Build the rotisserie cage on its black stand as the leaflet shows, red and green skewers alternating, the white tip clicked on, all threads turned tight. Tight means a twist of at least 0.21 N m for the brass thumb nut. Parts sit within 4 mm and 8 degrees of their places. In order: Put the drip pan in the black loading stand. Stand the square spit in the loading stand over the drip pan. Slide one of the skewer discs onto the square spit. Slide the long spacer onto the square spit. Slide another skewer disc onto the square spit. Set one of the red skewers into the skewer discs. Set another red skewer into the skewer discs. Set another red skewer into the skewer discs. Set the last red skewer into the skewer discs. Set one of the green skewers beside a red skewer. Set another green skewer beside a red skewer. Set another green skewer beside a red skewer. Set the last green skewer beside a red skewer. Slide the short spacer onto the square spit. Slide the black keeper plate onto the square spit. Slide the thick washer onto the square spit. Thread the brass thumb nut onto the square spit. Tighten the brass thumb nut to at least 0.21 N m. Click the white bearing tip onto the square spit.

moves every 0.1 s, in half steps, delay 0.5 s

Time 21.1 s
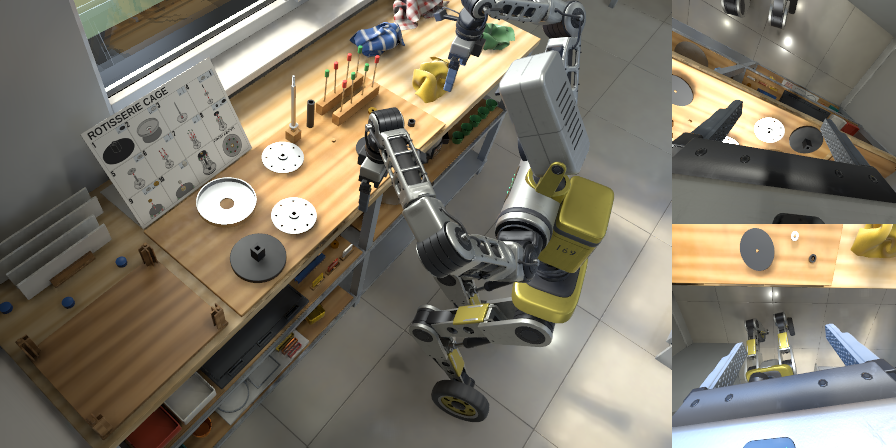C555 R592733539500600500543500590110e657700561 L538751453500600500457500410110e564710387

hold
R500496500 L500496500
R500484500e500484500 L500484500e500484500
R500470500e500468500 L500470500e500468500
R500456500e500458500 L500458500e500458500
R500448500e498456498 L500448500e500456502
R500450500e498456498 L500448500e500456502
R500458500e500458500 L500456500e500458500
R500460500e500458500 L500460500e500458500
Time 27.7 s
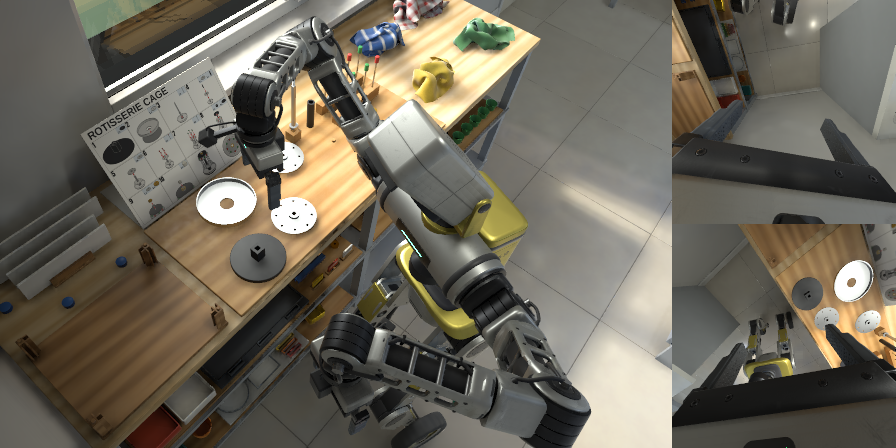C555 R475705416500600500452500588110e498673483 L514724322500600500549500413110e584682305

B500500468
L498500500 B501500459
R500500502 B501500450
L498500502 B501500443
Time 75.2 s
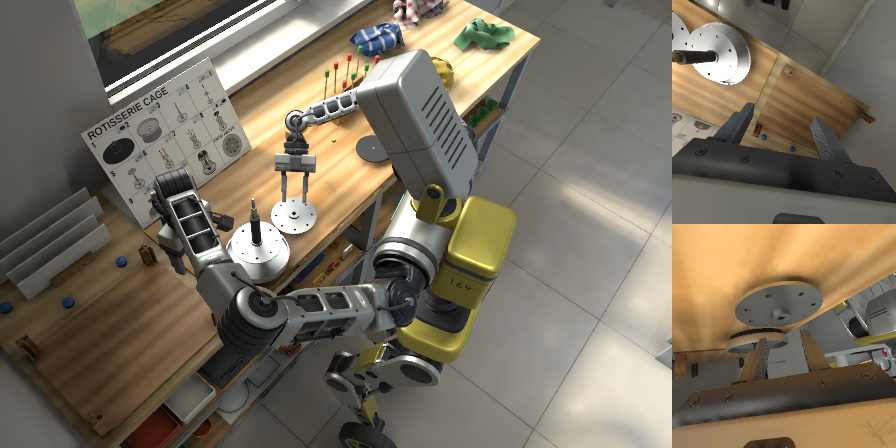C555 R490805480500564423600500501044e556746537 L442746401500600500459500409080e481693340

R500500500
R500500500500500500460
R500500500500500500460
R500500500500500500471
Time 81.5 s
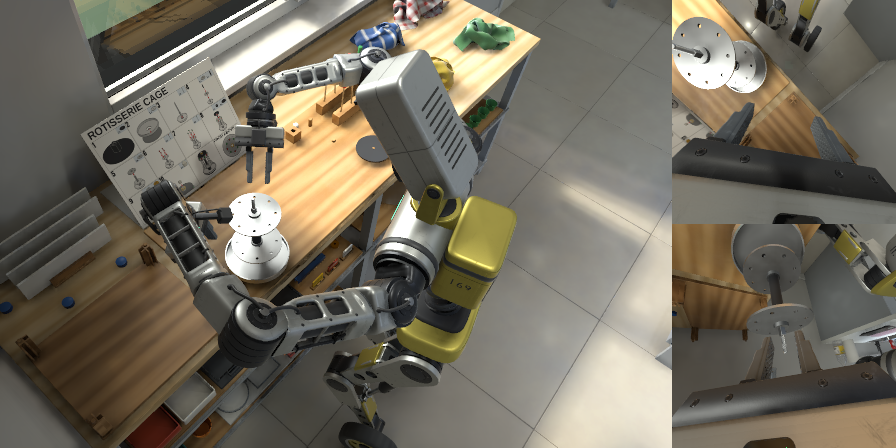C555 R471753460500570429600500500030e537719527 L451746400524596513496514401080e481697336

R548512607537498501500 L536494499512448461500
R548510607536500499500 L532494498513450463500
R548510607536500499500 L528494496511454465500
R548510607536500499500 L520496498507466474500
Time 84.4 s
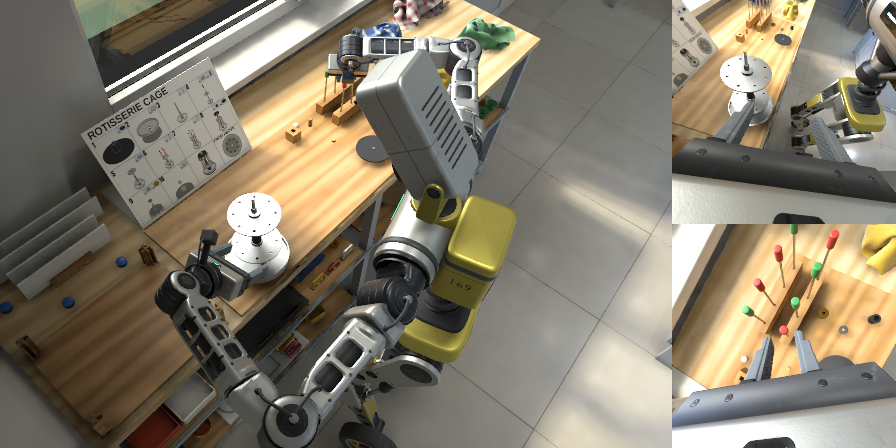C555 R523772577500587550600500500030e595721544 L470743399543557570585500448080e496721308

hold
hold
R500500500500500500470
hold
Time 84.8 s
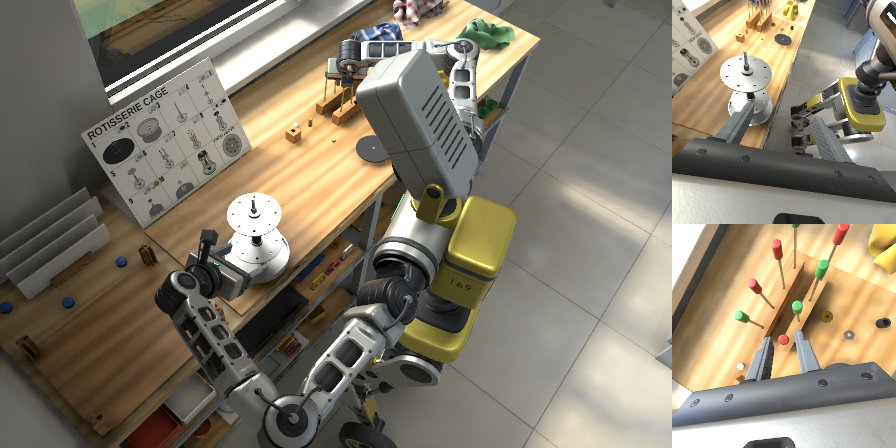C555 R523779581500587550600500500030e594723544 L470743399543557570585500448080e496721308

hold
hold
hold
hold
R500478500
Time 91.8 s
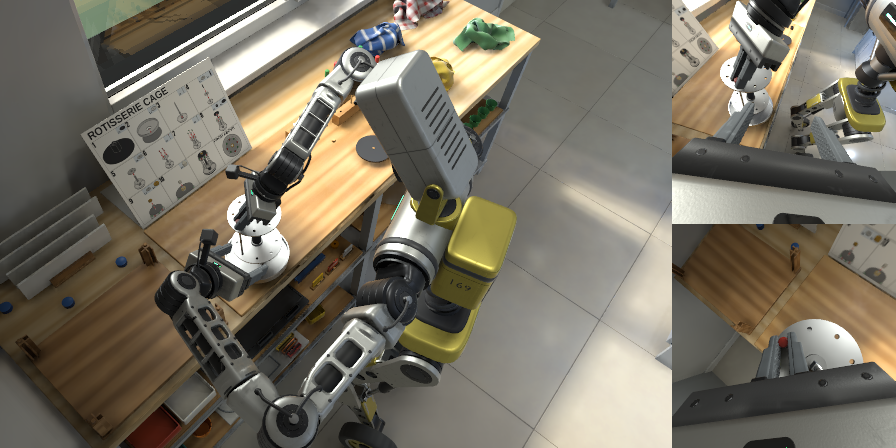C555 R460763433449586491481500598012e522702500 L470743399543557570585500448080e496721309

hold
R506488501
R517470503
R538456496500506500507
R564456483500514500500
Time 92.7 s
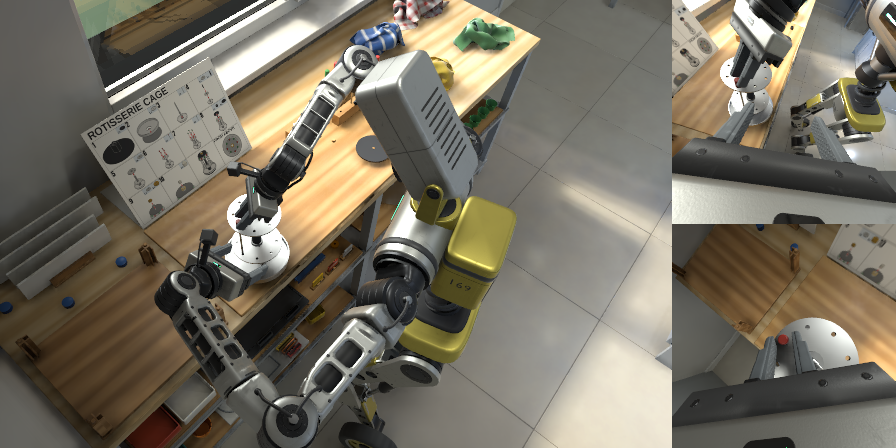C555 R462759434449586491482500598028e525698501 L470743399543557570585500448080e496721309

R546504576500536500500e532480536
R538506596500534498500e540492555
R535506603500534498500e546496564
R534506605500534498500e550500565
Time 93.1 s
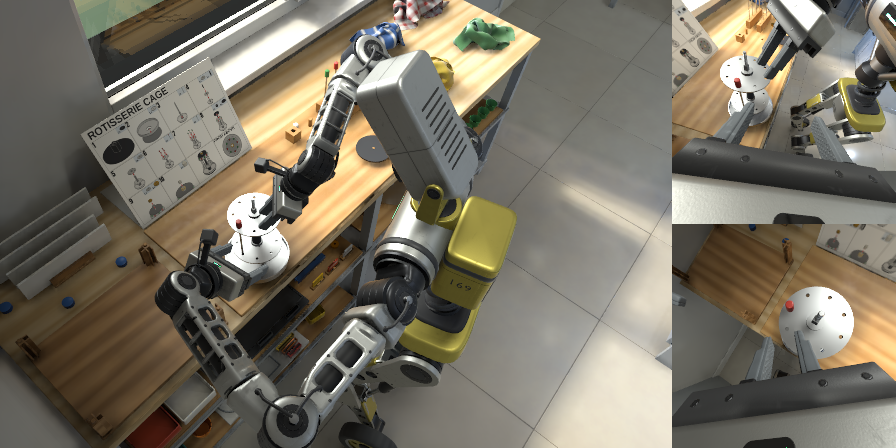C555 R479753429449586500500500600030e528689497 L470743399543557570585500448080e496721309

R534506605500534500500e554504565
R536506607502534500500e559508561
R536504605502534498500e561512559
R536504605500534498500e565516558
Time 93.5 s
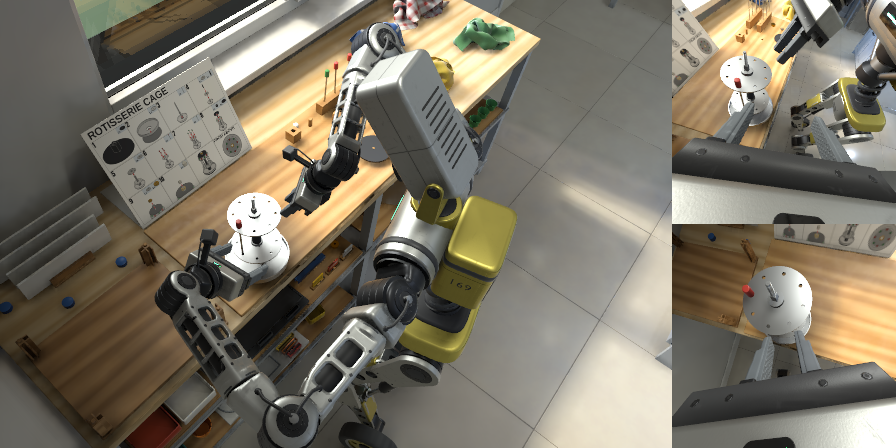C555 R488754444450586512524500597030e534686504 L470743399543557570585500448080e496721309

R536506605500534500500e570520555
R536506605502534500500e572524551
R535504603502534500500e575528548
R535504603500534500500e576534542
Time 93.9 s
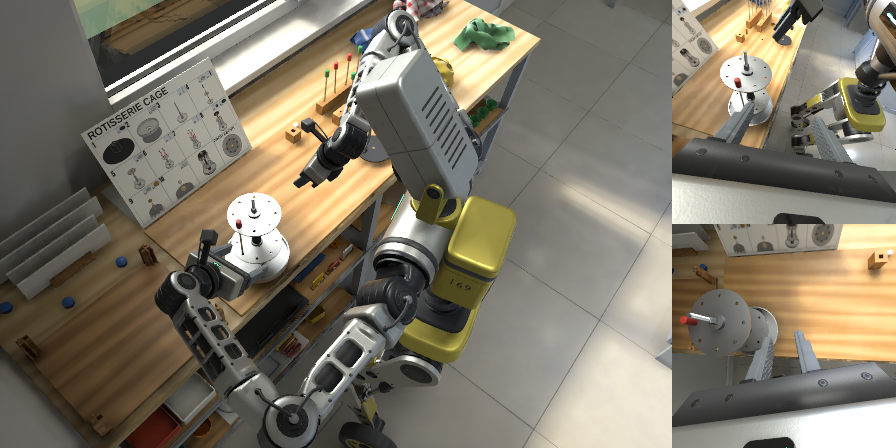C555 R497756470455586525550500587030e549688521 L470743399543557570585500448080e496721308

R536506605500534498500e577538537
R536506605502532498500e573540530
R535504603502534500500e570540525
R535504603502534500500
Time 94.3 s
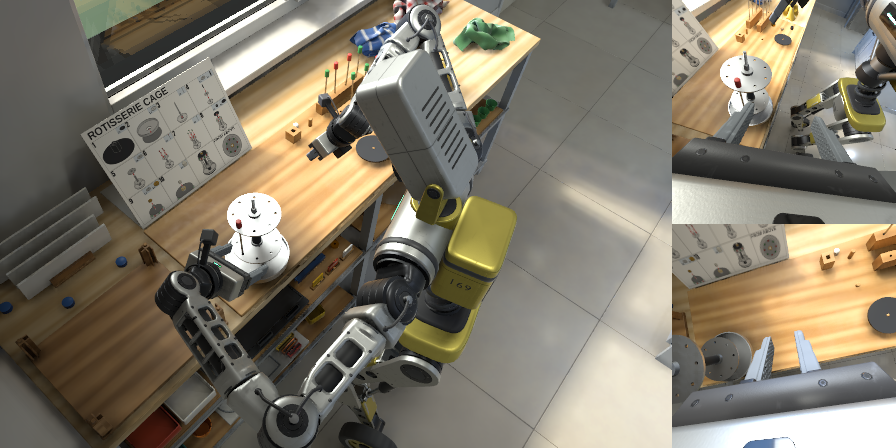C555 R504757492464586535570501571030e565694533 L470743399543557570585500448080e496721308

R538504605500534500500
R538504605500534500500
R536504605502534500500
R536504605502534500500
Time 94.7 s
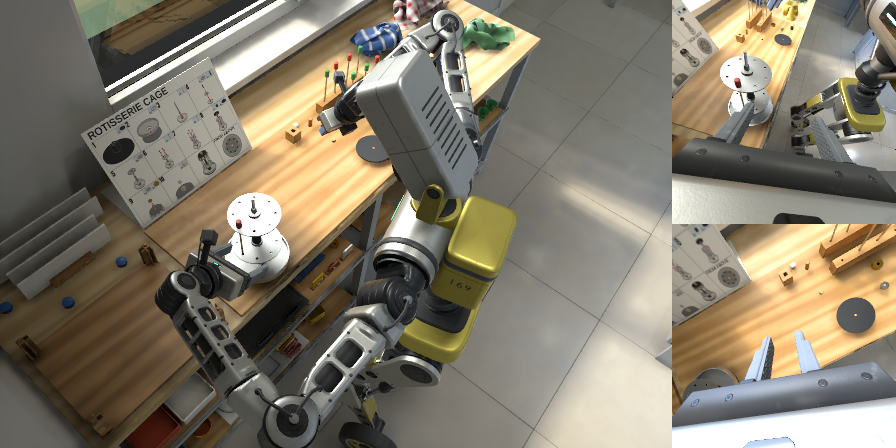C555 R512758515474586543586500551030e582703540 L470743399543557570585500448080e496721308

R537504603502534500500
R537504603502534500500
R535504603502534500500
R535504603500534500500
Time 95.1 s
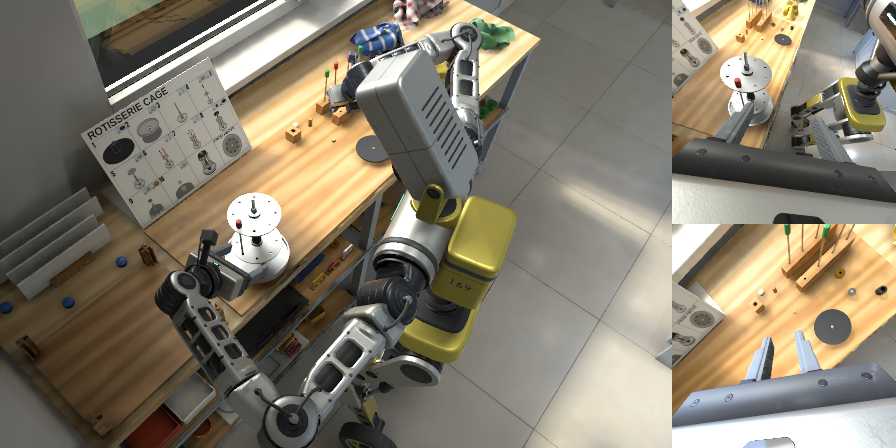C555 R520759535484587547595501531030e592711542 L470743399543557570585500448080e496721308

R537502601500532500500
R537502601502532500500
R535504601502534500500
R535504601502534500500
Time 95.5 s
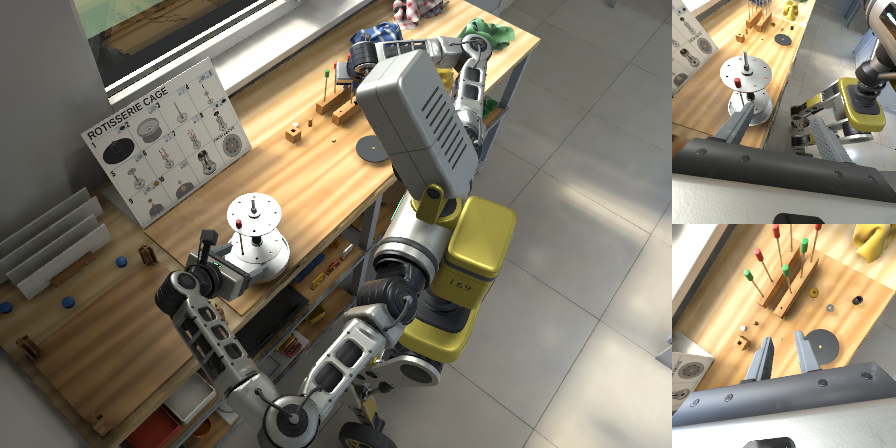C555 R528760557497587550600501506030e600719542 L470743399543557570585500448080e496721308

R535504601502532500500
R532504598502530500500
R524510577502524500500
R511520543502514500500
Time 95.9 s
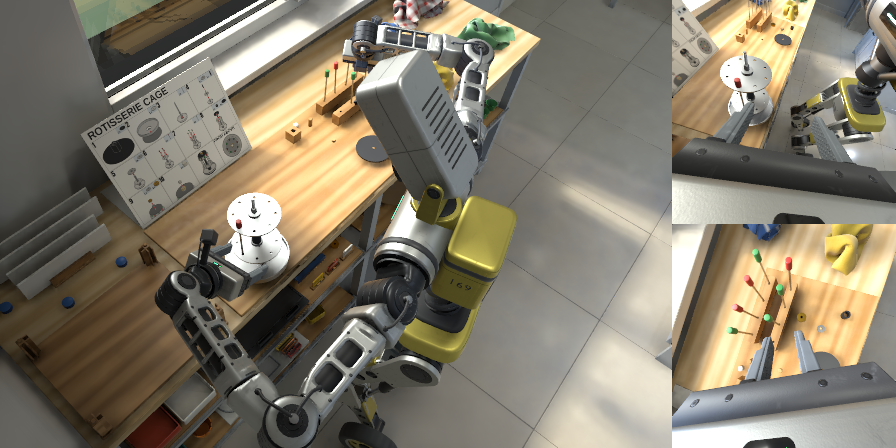C555 R536761579509587548598500480030e602721542 L470743399543557570585500448080e496721308

R504520518
R499510504
R498502500500500502500
hold
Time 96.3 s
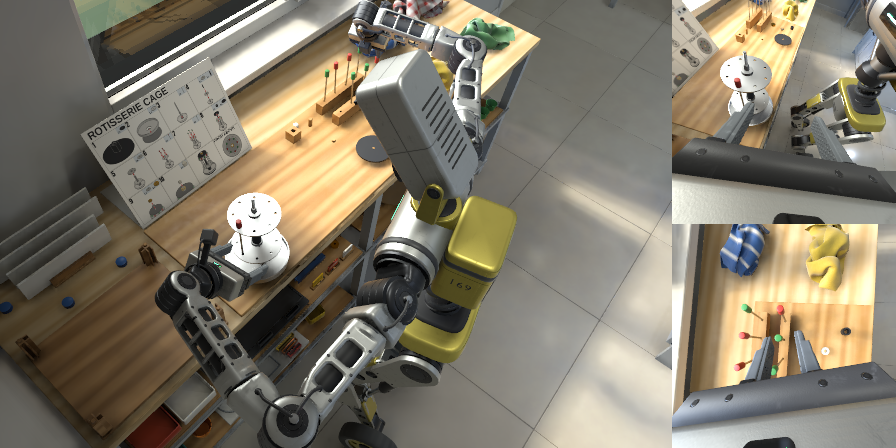C555 R545763603523587544589499454030e594719543 L470743399543557570585500448080e496721308

hold
hold
R501512506
R505526513
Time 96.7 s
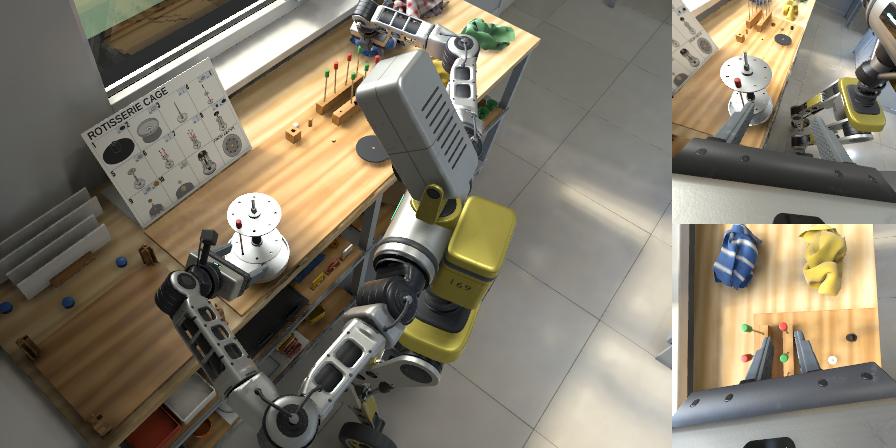C555 R546766607525587543587499451030e593719544 L470743399543557570585500448080e496721308

R509534516
R509534516
R509532516
R509530514
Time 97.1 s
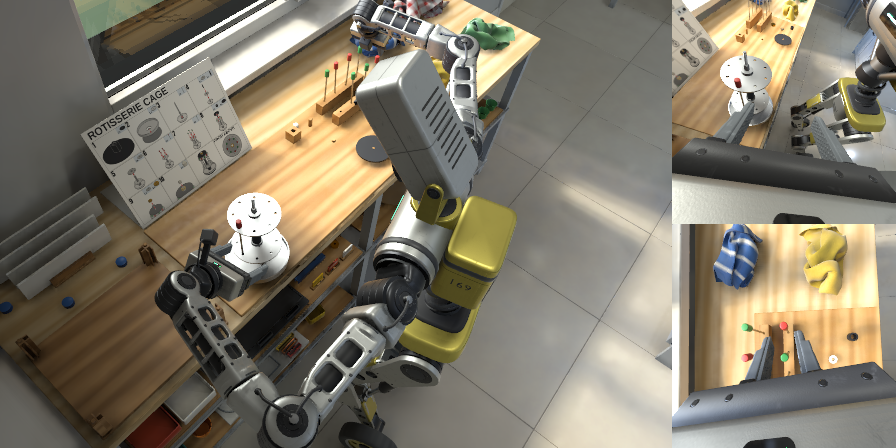C555 R546767607524587543587500451030e593719544 L470743399543557570585500448080e496721309

R507526513
R506520511
R503512505
hold
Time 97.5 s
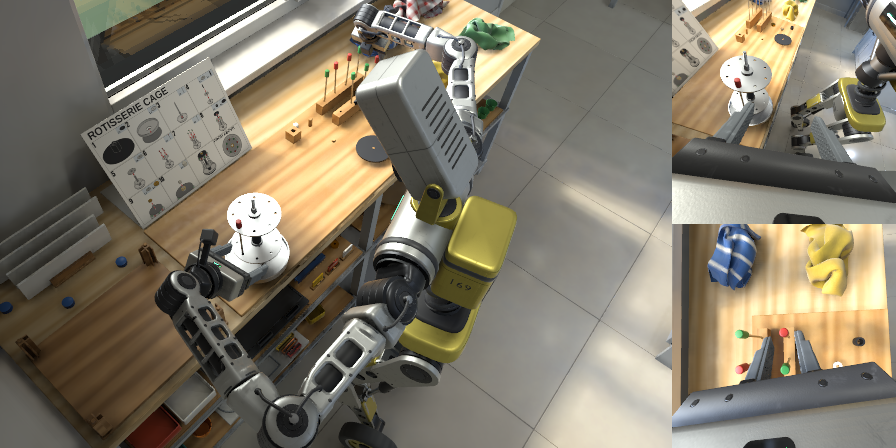C555 R548775611524587543587500451030e592721544 L470743399543557570585500448080e496721309

hold
R500500500502500500470
hold
hold
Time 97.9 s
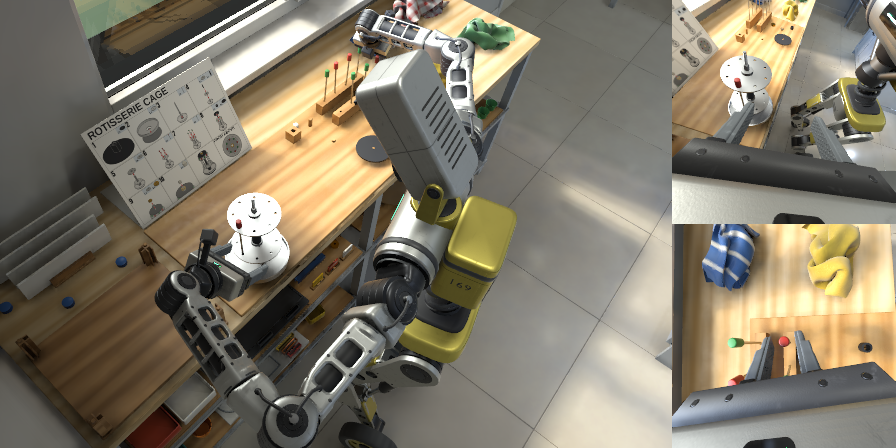C555 R549779613524587543587500451030e592722544 L470743399543557570585500448080e496721309

hold
hold
hold
R500476500
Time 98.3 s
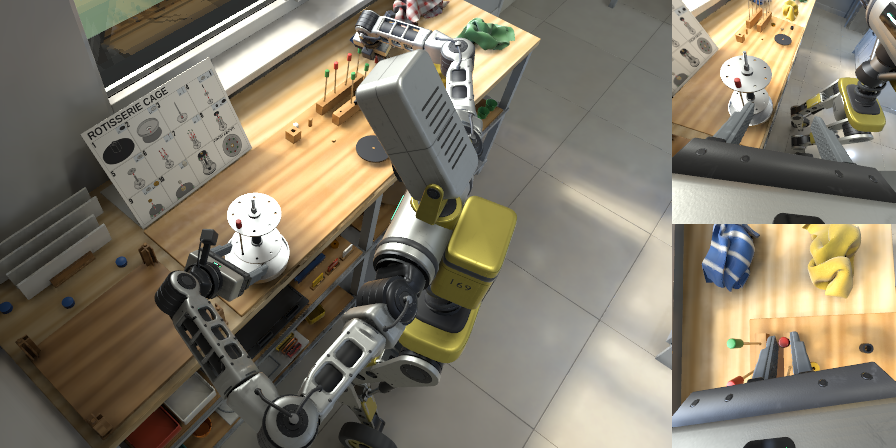C555 R549779613525586544587500451013e592722544 L470743399543557570585500448080e496721309

R500450500
R502428498
R505416497500496500500
R516410487500486500500
R530408476500476498500
R529412461500470498500
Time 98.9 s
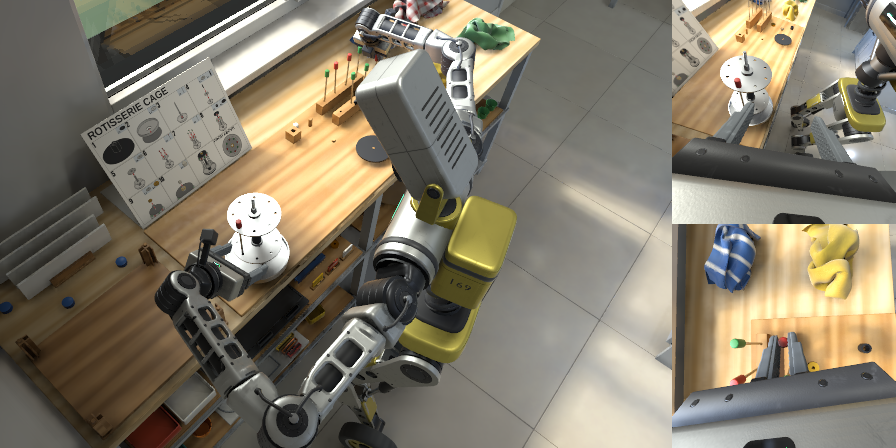C555 R549776613524587544587500451013e592722544 L470743399543557570585500448080e496721308

R518420447500468498500
R496436427500466498500
R474454413498466500500
R461468406498466500500
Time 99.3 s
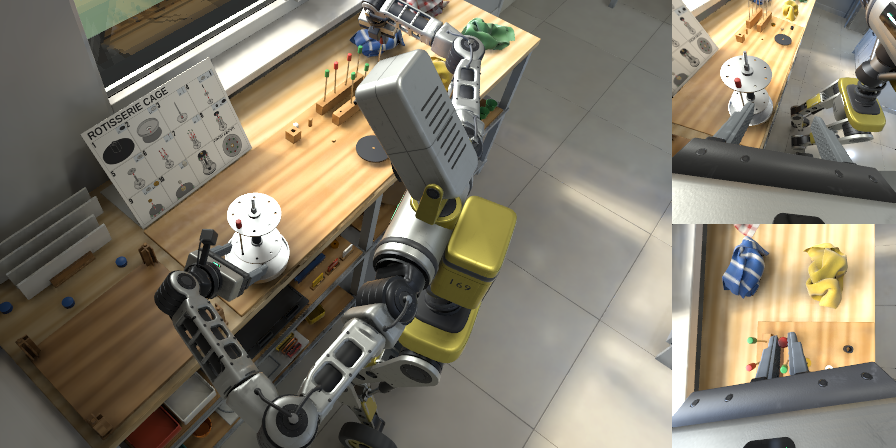C555 R552757611521587546590501457013e596720543 L470743399543557570585500448080e496721309

R453476401500468498500
R451480400500468498500
R449480400498468500500
R449478400498468500500
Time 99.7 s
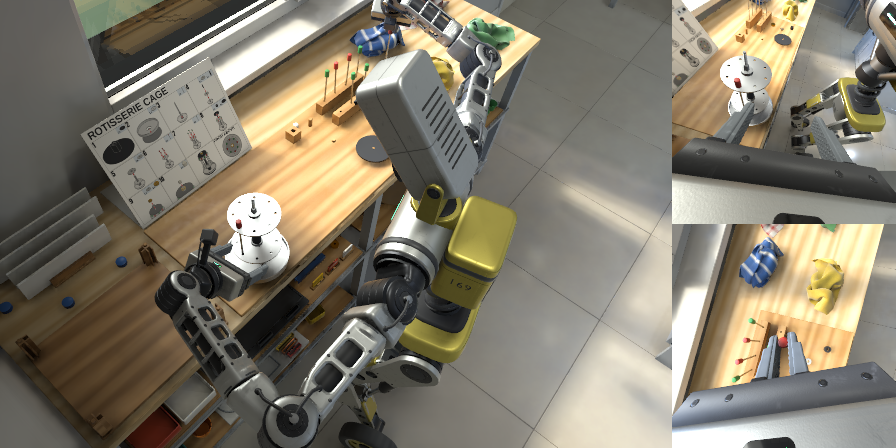C555 R554741597509586550598500481013e607723541 L470743399543557570585500448080e496721309

R449478400498466498500e482470502
R449480400498466498500e480466502
R451478398498468500500e474462501
R451480398498468500500e467460500
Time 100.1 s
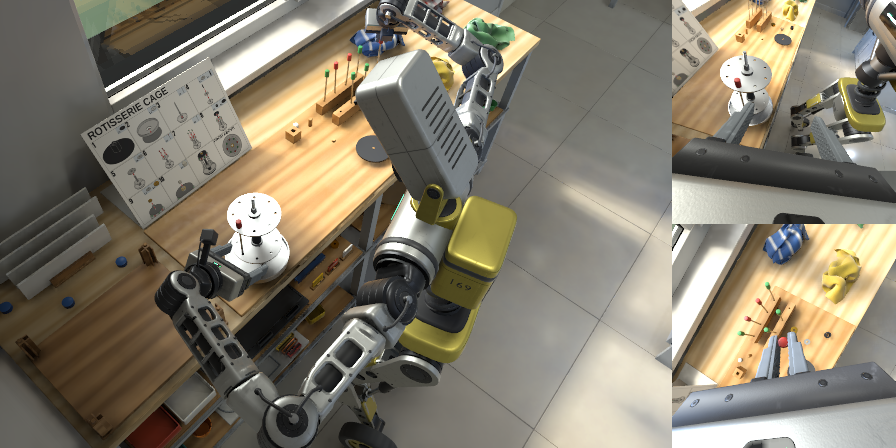C555 R543735574496586551600500508013e608723541 L470743399543557570585500448080e496721309

R449480398498468500500e463452497
R447482399498468500500e458448494
R445482399498466500500e455446491
R441486400498466498500
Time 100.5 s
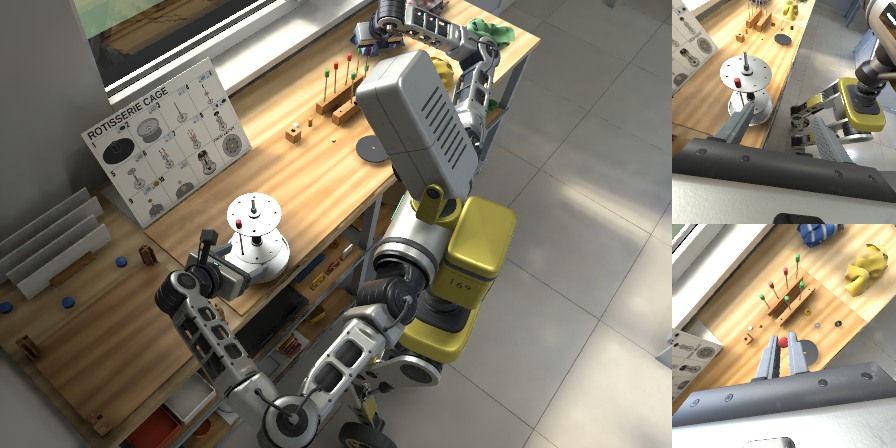C555 R532730552484586548595500532013e603716541 L470743399543557570585500448080e496721309

R437488402498466498500
R432494406498466500500
R428496406498468500500
R426498409498468500500e429458472
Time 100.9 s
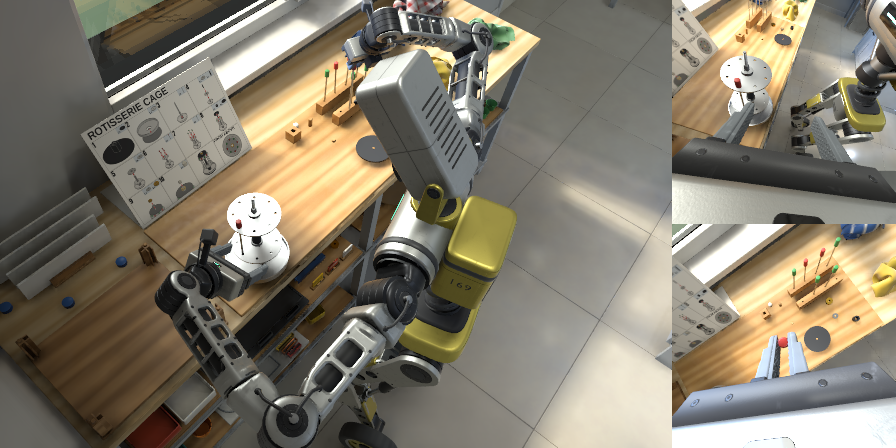C555 R523726534474586544586500551013e597708541 L470743399543557570585500448080e496721309

R424500409498466500500e431462469
R423502412498466500500e428470468
R423502413498468500500e425478464
R423504413498468500500e425484460
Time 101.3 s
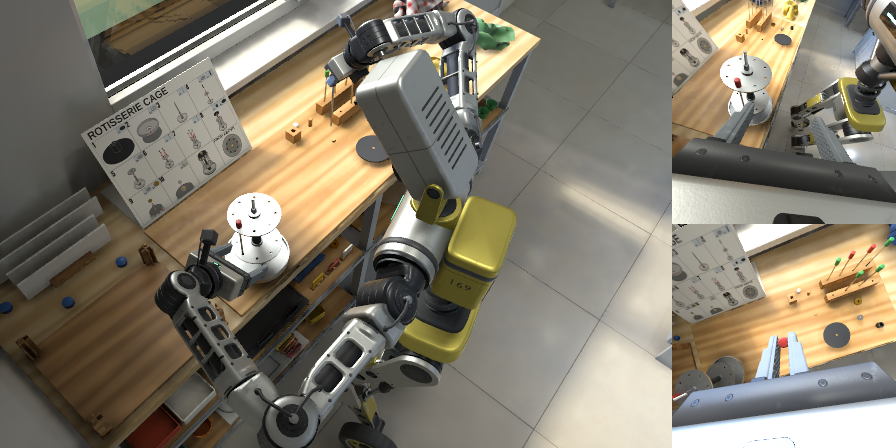C555 R509723513465586536571499571013e584697538 L470743399543557570585500448080e496721309

R423502412498466500500e426488458
R423502412498466500500e425492454
R423502412500468500500e427496452
R425502413500468500500e430500447
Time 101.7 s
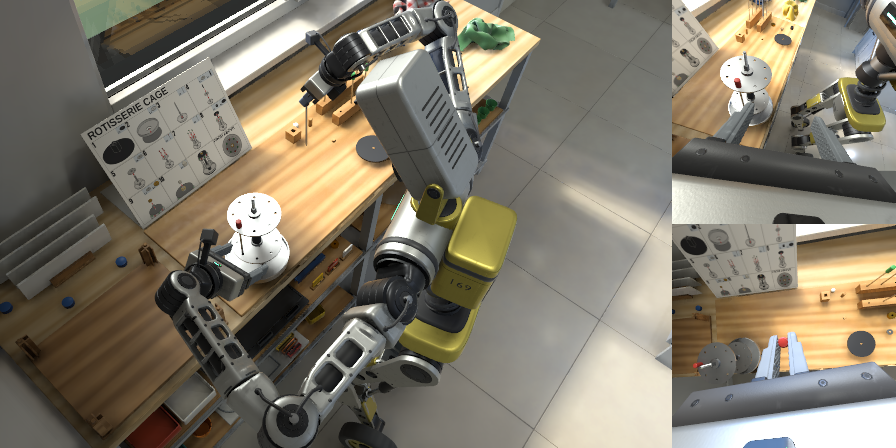C555 R491723492457587525549499587013e565688529 L470743399543557570585500448080e496721309

R425502413498468502500e434506446
R428502415498468502500e436510444
R433504422498470500500e442512444
R452512446498480500500
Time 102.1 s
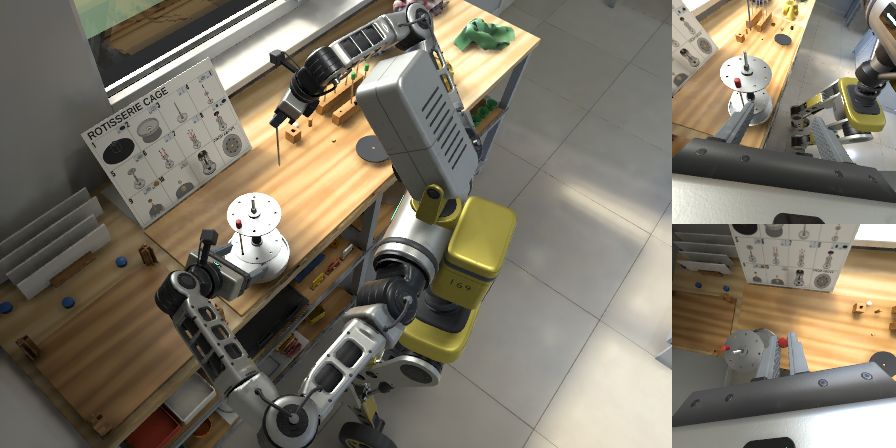C555 R477723476453587515529499596013e553686522 L470743399543557570585500448080e496721309

R476522472498490502500
R492518491
R497506496
hold
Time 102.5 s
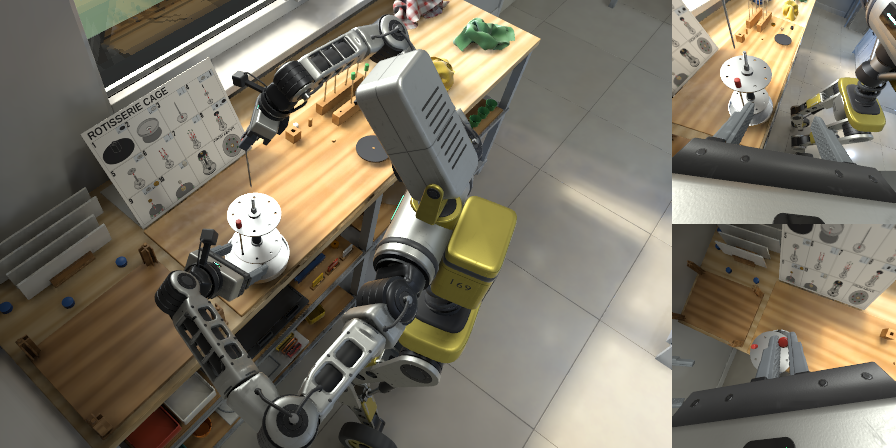C555 R460723455451587502504500600013e535687506 L470743399543557570585500448080e496721309

R500500500
hold
R504506499500500502500
R506514499501500504500
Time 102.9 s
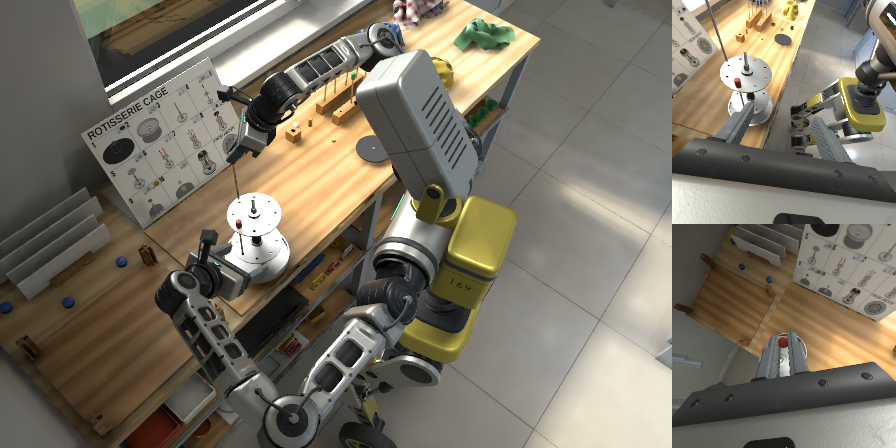C555 R456726452450586499499500600013e532689505 L470743399543557570585500448080e496721309

R504520499
R502528500
R500552500
R500574500
